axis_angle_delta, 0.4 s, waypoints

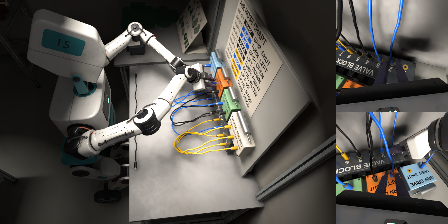R 695 105 198, 70 31 -64, 0 90 43, 25. L 697 157 69, 71 -29 -64, 0 91 -42, 25. Base. Camera 374 -655 1037, 6 58 -82, 100 -10 0

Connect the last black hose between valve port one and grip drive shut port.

right position: -6.6 -6.9 3.8; rotation: -0.01 0.04 -1.00 7.8
left position: -5.9 2.5 13.2; rotation: 0.00 0.10 0.99 5.0
base: 0.0 0.0 0.0
